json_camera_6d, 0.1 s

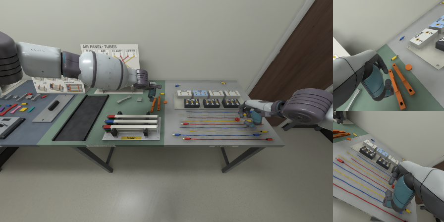R 401 50 578, 0 67 74, -1 -74 67, 11, tips 24 36 133, 26 80 135, 9 54 92. L -98 -97 819, 1 67 74, -11 74 -67, 10, tips 24 -36 133, 26 -80 135, 9 -55 93. Base. Head 0 48. Camera 1434, 0 -67 -74
{"right": {"position": [0.401, 0.050, 0.578], "rotation": [-1.000, 0.004, -0.006, -0.007, -0.738, 0.674], "gripper": 0.011, "thumb": [0.024, 0.036, 0.133], "index": [0.026, 0.080, 0.135], "middle": [0.009, 0.054, 0.092]}, "left": {"position": [-0.098, -0.097, 0.819], "rotation": [0.993, 0.081, -0.081, -0.115, 0.735, -0.668], "gripper": 0.010, "thumb": [0.024, -0.036, 0.133], "index": [0.026, -0.080, 0.135], "middle": [0.009, -0.055, 0.093]}, "base": [0.000, 0.000, 0.000], "head": [-0.001, 0.836]}

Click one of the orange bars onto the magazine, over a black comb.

{"right": {"position": [0.401, 0.050, 0.578], "rotation": [-1.000, 0.004, -0.006, -0.007, -0.738, 0.674], "gripper": 0.011, "thumb": [0.025, 0.036, 0.133], "index": [0.026, 0.080, 0.135], "middle": [0.009, 0.054, 0.092]}, "left": {"position": [-0.099, -0.094, 0.821], "rotation": [0.993, 0.082, -0.082, -0.115, 0.735, -0.668], "gripper": 0.011, "thumb": [0.024, -0.036, 0.133], "index": [0.026, -0.080, 0.135], "middle": [0.009, -0.055, 0.092]}, "base": [0.000, 0.000, 0.000], "head": [0.000, 0.835]}
